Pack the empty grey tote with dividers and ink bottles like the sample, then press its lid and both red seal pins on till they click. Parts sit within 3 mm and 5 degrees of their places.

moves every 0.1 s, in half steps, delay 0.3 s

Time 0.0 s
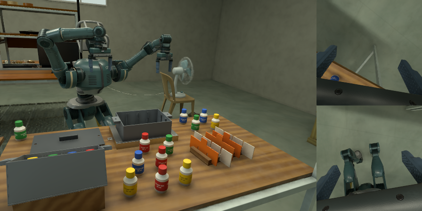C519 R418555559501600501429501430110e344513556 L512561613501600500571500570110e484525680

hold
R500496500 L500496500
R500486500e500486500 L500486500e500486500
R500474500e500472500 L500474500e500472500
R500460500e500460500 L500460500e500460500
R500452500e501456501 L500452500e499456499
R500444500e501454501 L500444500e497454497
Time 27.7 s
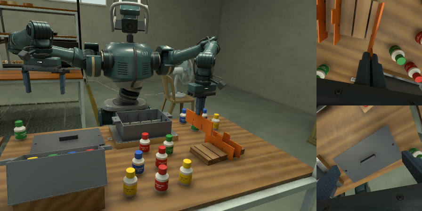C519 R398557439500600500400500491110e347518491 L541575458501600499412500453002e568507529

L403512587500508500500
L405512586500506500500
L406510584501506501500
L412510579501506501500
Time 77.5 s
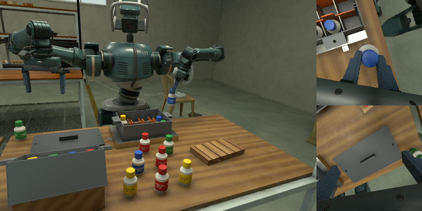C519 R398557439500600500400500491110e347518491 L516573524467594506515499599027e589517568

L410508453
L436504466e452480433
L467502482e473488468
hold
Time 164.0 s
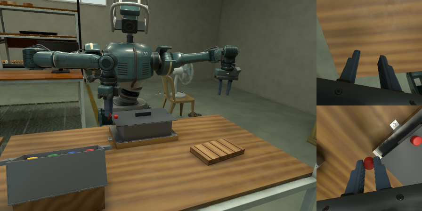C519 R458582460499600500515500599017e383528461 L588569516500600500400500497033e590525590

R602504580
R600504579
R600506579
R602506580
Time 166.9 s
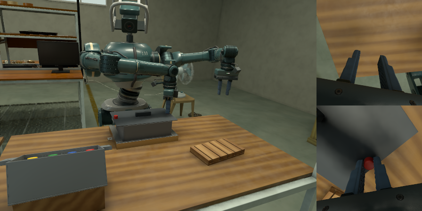C519 R517595506501600500515500599017e451531470 L588569516500600500400500497033e590525591

R497500500
R500496500500500500500
hold
R500496500500500500508
R500482500
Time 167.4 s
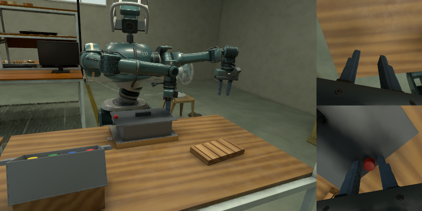C519 R517595506500600500515500599030e451531470 L588569516500600500400500497033e590525591

R500462500500500500517
R501438499
R500422500500500500526
R500412500
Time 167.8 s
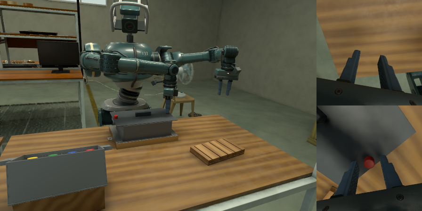C519 R517591506500600500515500599047e451529470 L588569516500600500400500497033e590525590

R500414500500500500516
R500432500
R500454500
R500478500
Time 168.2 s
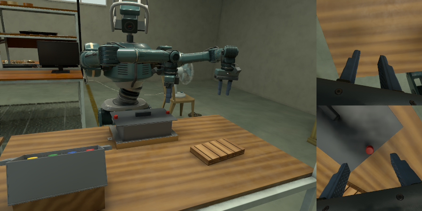C519 R517575506501600500515500599077e450523471 L588569516500600500400500497033e590525590

R500492500
hold
hold
hold
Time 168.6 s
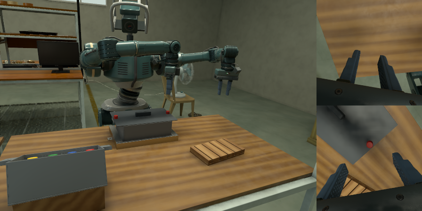C519 R517567506500600500515500599080e450517472 L588569516500600500400500497033e590525590

hold
hold
hold
hold
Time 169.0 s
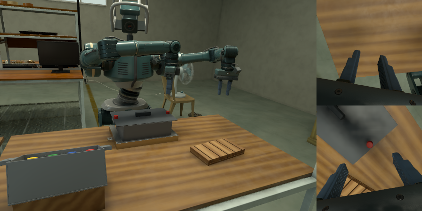C519 R517567506500600500515500599080e450517472 L588569516500600500400500497033e590525591

hold
hold
hold
hold
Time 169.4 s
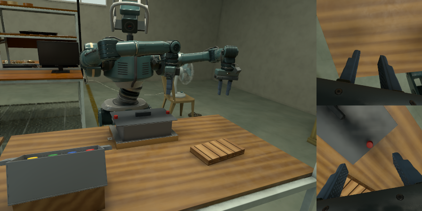C519 R517567506500600500515500599080e450517472 L588569516500600500400500497033e590525591

done
